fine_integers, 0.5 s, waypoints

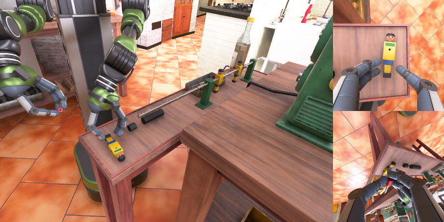R 463 -244 142, 31 53 -79, -65 73 23, 4, tips 0 -11 145, 12 7 145, -12 14 147. L 535 -125 52, 25 -4 -97, 5 -100 5, 33, tips 0 25 145, 12 -25 147, -12 -25 146. Base. Camera 983 -238 466, -65 48 -58, 55 83 6
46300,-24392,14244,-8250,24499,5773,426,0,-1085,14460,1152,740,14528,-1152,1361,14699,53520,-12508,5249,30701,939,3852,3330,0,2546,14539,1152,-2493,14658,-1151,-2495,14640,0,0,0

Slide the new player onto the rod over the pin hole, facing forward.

46331,-24401,14237,-8252,24502,5773,0,0,-777,14393,1152,775,14543,-1152,735,14482,53943,-12560,3515,31037,932,2794,4507,0,3146,14539,1151,-3093,14658,-1151,-3095,14640,4,-4,-4
